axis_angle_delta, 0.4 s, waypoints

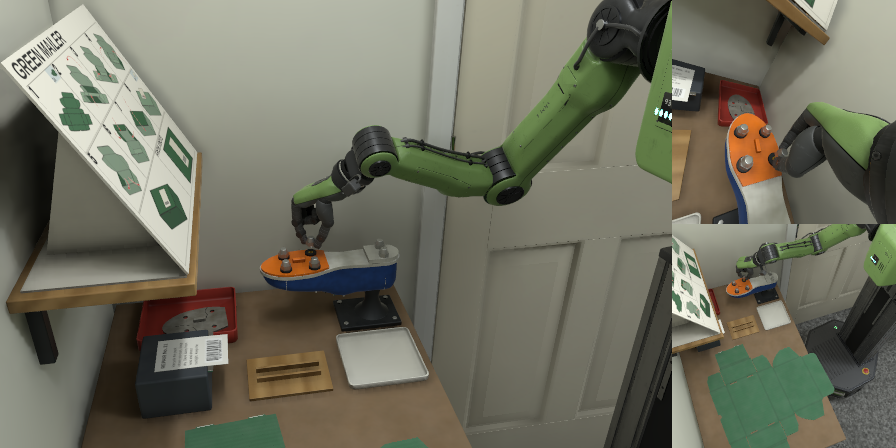R 517 -378 950, 5 -3 -100, 71 -70 6, 4, tips 16 33 124, 16 60 126, 7 45 63, -10 43 55. Base. Camera 776 566 1494, -28 -84 -46, -95 31 0

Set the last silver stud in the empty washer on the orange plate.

position: 0.0 0.0 -1.0; rotation: 0.00 -0.19 0.98 0.8; gripper: 0.0; thumb: 0.0 1.1 -0.3; index: 0.2 -1.2 -0.4; middle: 0.0 0.0 0.1; ring: 0.0 0.0 0.0
base: 0.0 0.0 0.0
